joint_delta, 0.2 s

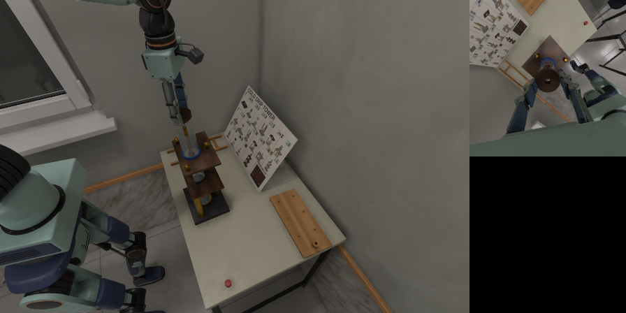R joints 24 14 47 99 -11 72 -135, 452 122 483, 0 0 -100, -34 -94 0, 52. Torso joints 441. Base. Camera 493 -428 874, 13 66 -74, 97 -23 -4

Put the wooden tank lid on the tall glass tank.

R500502499509499488500491 B500500500
